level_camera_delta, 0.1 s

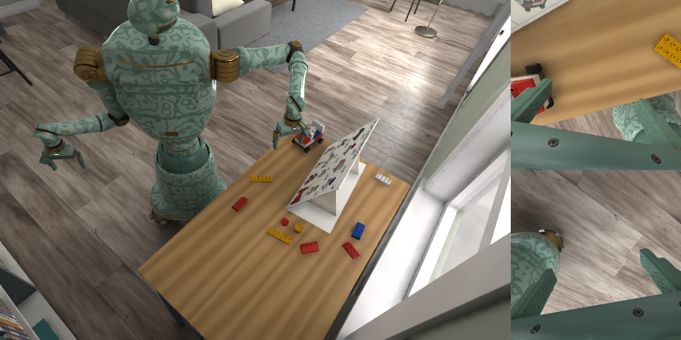R -778 1060 844, 0 100 -1, -99 0 -14, 110. L 190 887 875, 2 100 1, -94 2 -34, 110. Base. Camera 1741, 4 78 63, 100 -6 0

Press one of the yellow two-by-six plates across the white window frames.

R500500500 L454512454500516501500 B500500500
